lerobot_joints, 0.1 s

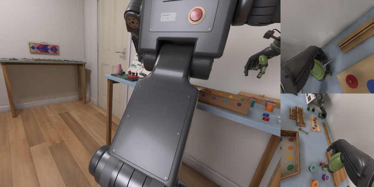R joints 114 98 -117 132 86 -53 -1, 348 -313 964, 0 0 -100, 81 58 0, 33, tips 16 14 124, 15 80 125, 6 44 74, -10 40 66, -21 40 59. L joints 55 18 -61 63 37 -54 27, 637 89 796, 0 0 -100, -96 28 0, 9, tips 17 -30 106, 18 -64 107, 6 -43 74, -10 -40 66, -22 -39 59. Torso joints 423. Base. Camera -509 -123 1005, 85 44 -28, 48 -87 9
{"right_j1.pos": 114.3, "right_j2.pos": 98.3, "right_j3.pos": -117.1, "right_j4.pos": 132.5, "right_j5.pos": 85.7, "right_j6.pos": -52.9, "right_j7.pos": -0.7, "right_grip.pos": 34, "right_thumb_x.pos": 15.5, "right_thumb_y.pos": 13.7, "right_thumb_z.pos": 124.1, "right_index_x.pos": 15.5, "right_index_y.pos": 79.8, "right_index_z.pos": 125.5, "right_middle_x.pos": 6.0, "right_middle_y.pos": 43.6, "right_middle_z.pos": 74.2, "right_ring_x.pos": -9.9, "right_ring_y.pos": 39.9, "right_ring_z.pos": 65.8, "right_little_x.pos": -21.1, "right_little_y.pos": 39.5, "right_little_z.pos": 59.3, "left_j1.pos": 54.7, "left_j2.pos": 17.6, "left_j3.pos": -60.8, "left_j4.pos": 63.1, "left_j5.pos": 37.3, "left_j6.pos": -54.0, "left_j7.pos": 26.6, "left_grip.pos": 9, "left_thumb_x.pos": 17.5, "left_thumb_y.pos": -29.9, "left_thumb_z.pos": 106.3, "left_index_x.pos": 17.7, "left_index_y.pos": -63.8, "left_index_z.pos": 107.4, "left_middle_x.pos": 6.4, "left_middle_y.pos": -43.4, "left_middle_z.pos": 74.5, "left_ring_x.pos": -9.8, "left_ring_y.pos": -40.0, "left_ring_z.pos": 66.1, "left_little_x.pos": -21.6, "left_little_y.pos": -39.1, "left_little_z.pos": 59.3, "t1.pos": 423.3, "forward.pos": 0.0, "left.pos": 0.0, "turn_left.pos": 0.0}

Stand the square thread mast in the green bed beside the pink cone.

{"right_j1.pos": 114.3, "right_j2.pos": 98.3, "right_j3.pos": -117.1, "right_j4.pos": 132.4, "right_j5.pos": 85.8, "right_j6.pos": -52.9, "right_j7.pos": -0.7, "right_grip.pos": 34, "right_thumb_x.pos": 15.6, "right_thumb_y.pos": 13.8, "right_thumb_z.pos": 124.1, "right_index_x.pos": 15.5, "right_index_y.pos": 80.2, "right_index_z.pos": 125.5, "right_middle_x.pos": 6.5, "right_middle_y.pos": 43.2, "right_middle_z.pos": 74.1, "right_ring_x.pos": -10.0, "right_ring_y.pos": 40.7, "right_ring_z.pos": 65.2, "right_little_x.pos": -20.8, "right_little_y.pos": 39.6, "right_little_z.pos": 59.4, "left_j1.pos": 54.7, "left_j2.pos": 17.6, "left_j3.pos": -60.8, "left_j4.pos": 63.1, "left_j5.pos": 37.3, "left_j6.pos": -53.9, "left_j7.pos": 26.6, "left_grip.pos": 7, "left_thumb_x.pos": 17.5, "left_thumb_y.pos": -31.8, "left_thumb_z.pos": 106.3, "left_index_x.pos": 17.6, "left_index_y.pos": -61.6, "left_index_z.pos": 107.8, "left_middle_x.pos": 6.4, "left_middle_y.pos": -43.5, "left_middle_z.pos": 74.6, "left_ring_x.pos": -9.8, "left_ring_y.pos": -40.1, "left_ring_z.pos": 66.5, "left_little_x.pos": -21.5, "left_little_y.pos": -39.2, "left_little_z.pos": 58.7, "t1.pos": 423.3, "forward.pos": 0.0, "left.pos": 0.1, "turn_left.pos": 0.0}
